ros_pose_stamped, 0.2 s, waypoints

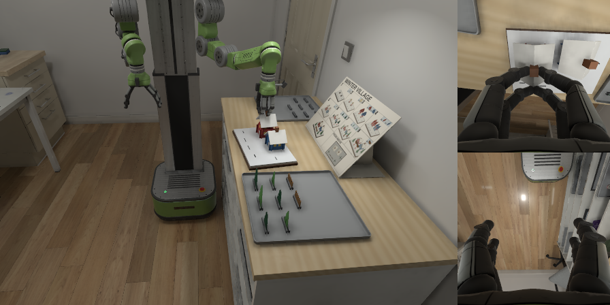R 367 -125 1006, 0 0 -100, 0 100 0, 126, tips 18 -74 147, 18 74 147, -18 74 147, -18 -74 147. L 469 418 1000, 0 0 -100, 99 11 0, 8, tips 19 12 146, 18 -12 147, -18 -5 143, -18 6 144. Base. Camera 1531 128 1524, -82 10 -57, 11 99 3
right_pose: {position: {x: 0.3673, y: -0.1250, z: 1.0061}, orientation: {x: 0.000, y: -1.000, z: 0.000, w: 0.001}}
right_gripper: {position: 0.1261}
right_thumb: {thumb_x: 0.0184, thumb_y: -0.0738, thumb_z: 0.1467}
right_index: {index_x: 0.0184, index_y: 0.0736, index_z: 0.1467}
right_middle: {middle_x: -0.0184, middle_y: 0.0736, middle_z: 0.1467}
right_ring: {ring_x: -0.0184, ring_y: -0.0736, ring_z: 0.1467}
left_pose: {position: {x: 0.4687, y: 0.4181, z: 0.9997}, orientation: {x: -0.667, y: -0.745, z: 0.002, w: 0.001}}
left_gripper: {position: 0.0082}
left_thumb: {thumb_x: 0.0186, thumb_y: 0.0121, thumb_z: 0.1464}
left_index: {index_x: 0.0184, index_y: -0.0120, index_z: 0.1466}
left_middle: {middle_x: -0.0184, middle_y: -0.0053, middle_z: 0.1433}
left_ring: {ring_x: -0.0184, ring_y: 0.0055, ring_z: 0.1435}
base: {forward: 0.0000, left: 0.0000, turn_left: 0.000}

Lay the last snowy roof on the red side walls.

right_pose: {position: {x: 0.3671, y: -0.1251, z: 1.0062}, orientation: {x: 0.000, y: -1.000, z: 0.000, w: 0.001}}
left_pose: {position: {x: 0.4699, y: 0.4162, z: 0.9941}, orientation: {x: -0.670, y: -0.742, z: -0.003, w: -0.002}}
left_gripper: {position: 0.0000}
left_thumb: {thumb_x: 0.0186, thumb_y: -0.0029, thumb_z: 0.1394}
left_index: {index_x: 0.0184, index_y: 0.0105, index_z: 0.1356}
left_middle: {middle_x: -0.0184, middle_y: 0.0077, middle_z: 0.1363}
left_ring: {ring_x: -0.0184, ring_y: -0.0080, ring_z: 0.1365}
